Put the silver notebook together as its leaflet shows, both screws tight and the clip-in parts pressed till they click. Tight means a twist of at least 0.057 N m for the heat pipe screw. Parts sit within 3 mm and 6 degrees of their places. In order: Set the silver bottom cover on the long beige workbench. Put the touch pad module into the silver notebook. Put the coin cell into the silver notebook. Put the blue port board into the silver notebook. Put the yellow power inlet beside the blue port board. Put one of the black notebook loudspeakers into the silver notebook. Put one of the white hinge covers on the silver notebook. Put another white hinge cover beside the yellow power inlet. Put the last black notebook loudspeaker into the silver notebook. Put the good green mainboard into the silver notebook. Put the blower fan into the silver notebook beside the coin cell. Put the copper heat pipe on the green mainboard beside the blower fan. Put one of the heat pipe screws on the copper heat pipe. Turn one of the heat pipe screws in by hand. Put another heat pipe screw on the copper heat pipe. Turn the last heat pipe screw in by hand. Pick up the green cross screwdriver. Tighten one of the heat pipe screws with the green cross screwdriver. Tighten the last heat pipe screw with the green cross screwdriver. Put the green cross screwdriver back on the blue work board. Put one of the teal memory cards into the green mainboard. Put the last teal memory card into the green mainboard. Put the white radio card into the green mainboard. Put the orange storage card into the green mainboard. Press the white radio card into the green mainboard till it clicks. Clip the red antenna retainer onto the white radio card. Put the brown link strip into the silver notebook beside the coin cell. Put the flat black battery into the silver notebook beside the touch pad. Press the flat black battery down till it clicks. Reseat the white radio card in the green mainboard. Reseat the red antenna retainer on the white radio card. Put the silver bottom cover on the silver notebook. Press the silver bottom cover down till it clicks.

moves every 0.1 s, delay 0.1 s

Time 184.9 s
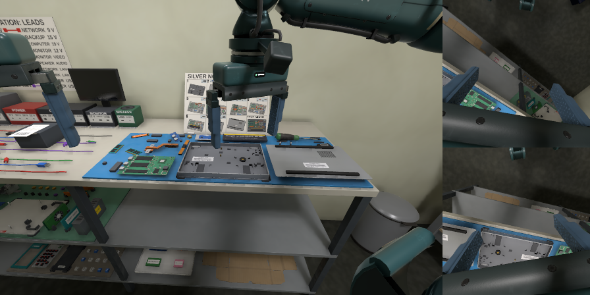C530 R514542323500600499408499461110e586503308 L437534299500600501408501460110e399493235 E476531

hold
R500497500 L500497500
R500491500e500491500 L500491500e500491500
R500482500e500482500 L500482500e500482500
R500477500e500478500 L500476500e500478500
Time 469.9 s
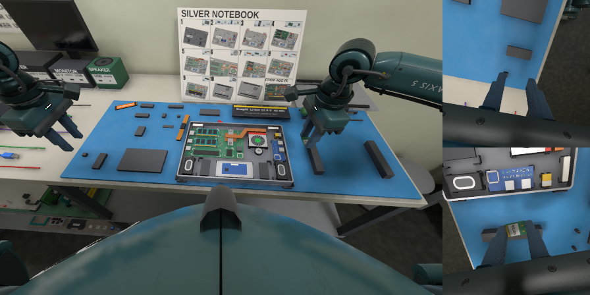C551 R555596328500600499496501600029e617541286 L409590322501600501493501400032e371533257 E500552

R437500497500505501500
R438499498500505500500
R439500498500504500500e454497531
R443500498500504501500e453497526
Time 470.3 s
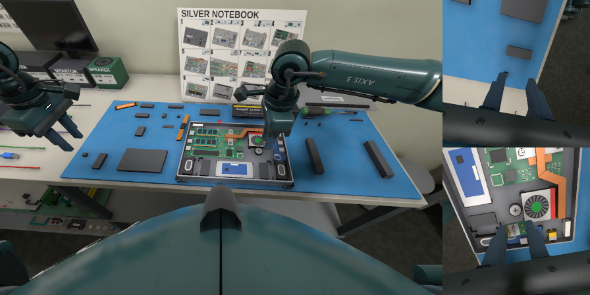C551 R527596327500600499503501600029e598542302 L409590322501600501493501400032e371533257 E500552

R449500498500505501500
R462504498
R474507499
R487505500
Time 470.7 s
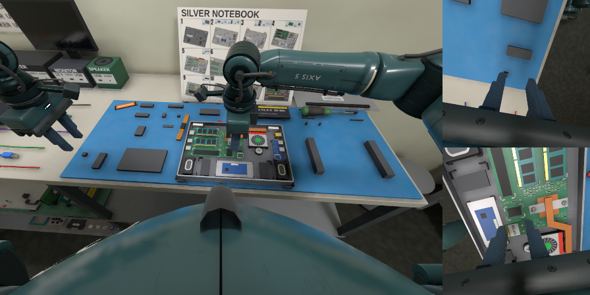C551 R511597326500600499508501600029e585542307 L409590322501600501493501400032e371533257 E500552

hold
hold
hold
hold
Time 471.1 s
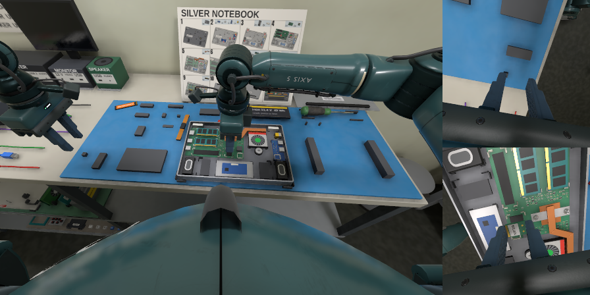C551 R509598326499600499508501600029e582542308 L409590322501600501493501400032e371533257 E500552

hold
R500507500
R500515500501501499500
R499515500
R499511499
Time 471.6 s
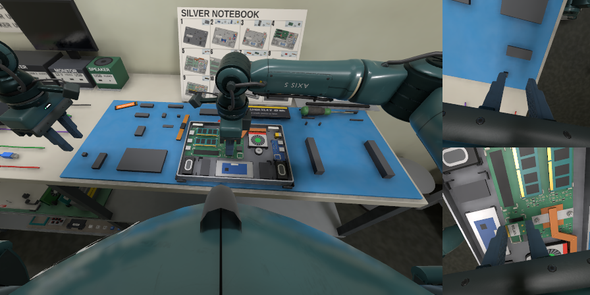C551 R509603326500600500509500600029e581545308 L409590322501600501493501400032e371533257 E500552

R500508499
R500505500
R500502501
R500502500500500500510
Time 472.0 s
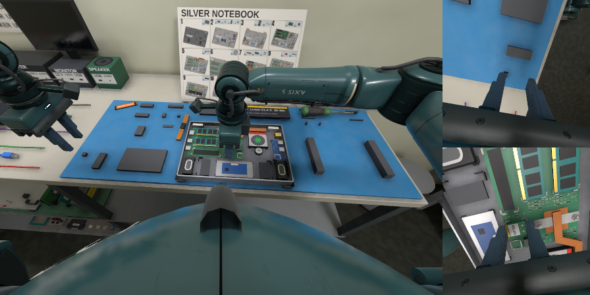C551 R509605326501600500509500600029e581546308 L409590322501600501493501400032e371533257 E500552

R500501499500500500503
hold
R500497500
R500494500
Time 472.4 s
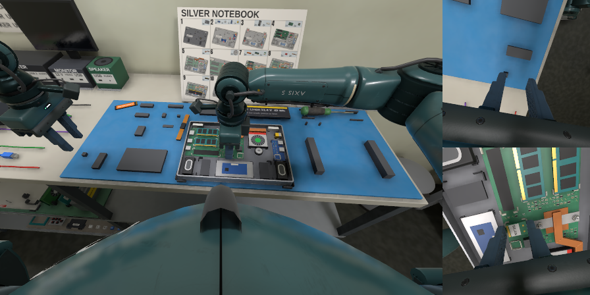C551 R509605326501600500509500600032e581546308 L409590322501600501493501400032e371533257 E500552

R500495500
R500497500
hold
R500500501500500500475
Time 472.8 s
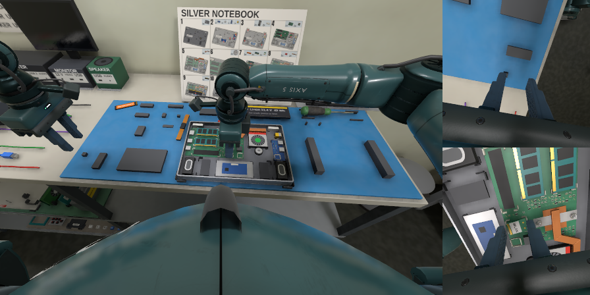C551 R509603326501600500509500600032e581545308 L409590322501600501493501400032e371533257 E500552

hold
hold
hold
hold
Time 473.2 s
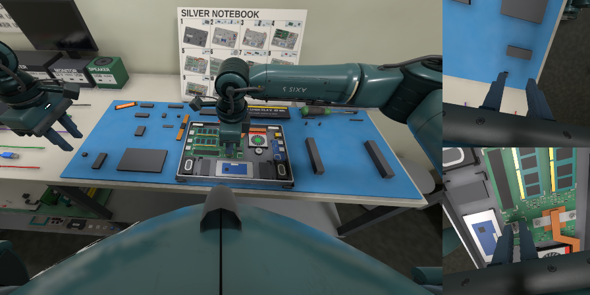C551 R509604326501600500509500600006e581545308 L409590322501600501493501400032e371533257 E500552

hold
R500501500
R500504499
R500506499
R500506500
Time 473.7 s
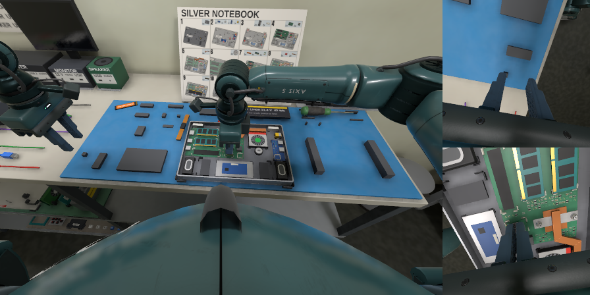C551 R509605326501600500509500600003e581546308 L409590322501600501493501400032e371533257 E500552

R500505500
R500506500
R500507500
hold
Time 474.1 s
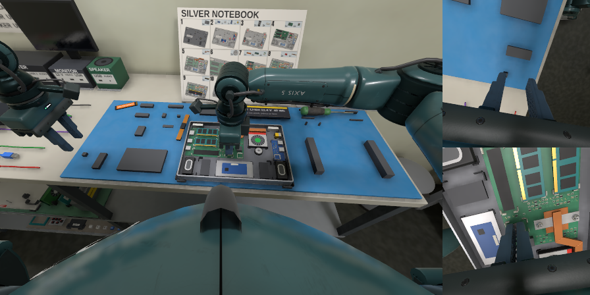C551 R508605326501600500509500600004e581546309 L409590322501600501493501400032e371533257 E500552

hold
R500509500
R500511499
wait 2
R500511499499498501500
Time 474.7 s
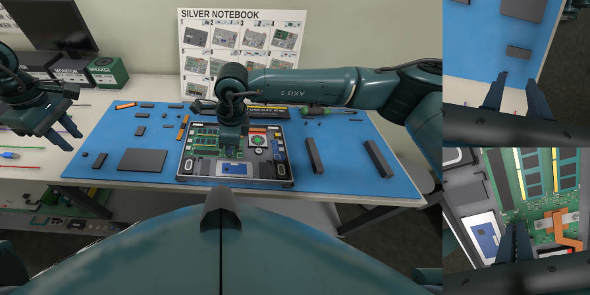C551 R508605326501600501509499600004e581546309 L409590322501600501493501400032e371533257 E500552

R500511499499497501500
R500511500499497500500
hold
hold
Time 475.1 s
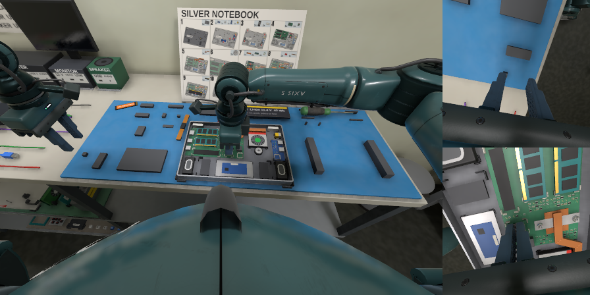C551 R508605326501600500506500600004e581546309 L409590323501600501493501400032e371533257 E500552

R500503500 L497499508500486500497e502495505
R501494500 L495497515500471500500e503492508
R507482500500500501500 L495496517500466500500
R515472499 L495495515500465500500
